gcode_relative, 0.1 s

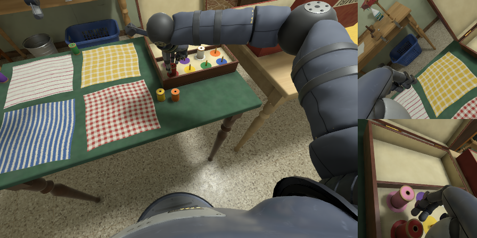R 620 -94 882, 0 0 -100, 87 -50 0, 42, tips 15 18 124, 24 75 125, 6 75 125, -10 40 66, -21 39 60. L 558 177 1152, 0 0 -100, -100 0 0, 96, tips 15 12 123, 21 -106 124, 4 -106 125, -13 -107 122, -28 -104 102. Base. Head -12 58. Camera 118 -14 1306, 52 -11 -85, -21 -98 0

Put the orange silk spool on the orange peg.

T1 G91 G1 X-2.9 Y0.4 Z7.7 A0.0 B0.0 C0.0 S42.2
